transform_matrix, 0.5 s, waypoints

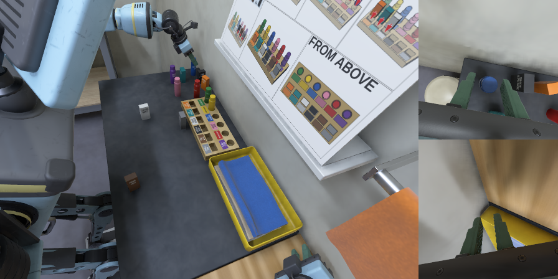R 656 -385 866, 62 49 -61, -71 0 -71, 20. L 659 502 880, 50 -1 -87, 0 -100 1, 43. Base. Camera 348 -407 1440, 29 58 -77, 93 -35 9
right matrix: 0.348 -0.706 0.617 0.656 -0.870 0.003 0.493 -0.385 -0.350 -0.708 -0.613 0.866; gripper: 0.020
left matrix: 0.865 -0.002 0.502 0.659 0.002 -1.000 -0.008 0.502 0.502 0.008 -0.865 0.880; gripper: 0.043
base: 0.000 0.000 0.000

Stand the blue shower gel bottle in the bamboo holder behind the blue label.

right matrix: 0.348 -0.706 0.617 0.656 -0.870 0.003 0.494 -0.385 -0.350 -0.708 -0.613 0.866
left matrix: 0.865 -0.002 0.502 0.659 0.002 -1.000 -0.008 0.502 0.502 0.008 -0.865 0.871
